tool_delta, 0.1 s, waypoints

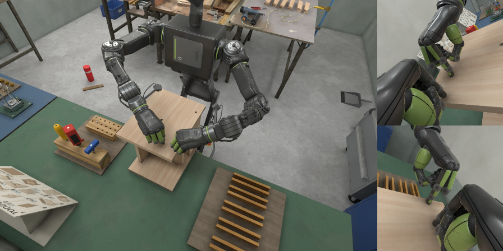R -64 663 463, 27 93 -26, 54 -37 -76, 0, tips 21 44 80, 17 47 124, 6 44 74, -10 40 66, -23 38 60. L -5 664 441, -38 93 2, 92 37 12, 0, tips 21 -44 80, 16 -54 126, 6 -44 74, -10 -40 67, -22 -39 59. Base. Camera 1778, 4 77 64, 100 -6 0

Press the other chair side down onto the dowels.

R502485527505500500500t500500500i500500501m500500501r499500500l500500500 L496503525495502500500t500499500i501506498m500500501r500500500l500500500
